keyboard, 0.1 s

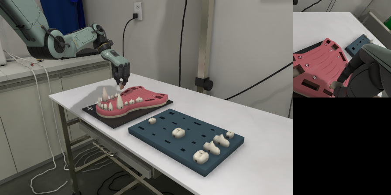R -132 339 1042, 1 100 -1, 86 -1 -52, 2, tips 20 40 148, 21 69 150, 8 54 78, -13 51 69. Camera 1209, -1 38 93, 100 3 0

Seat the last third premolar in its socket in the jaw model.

> x2
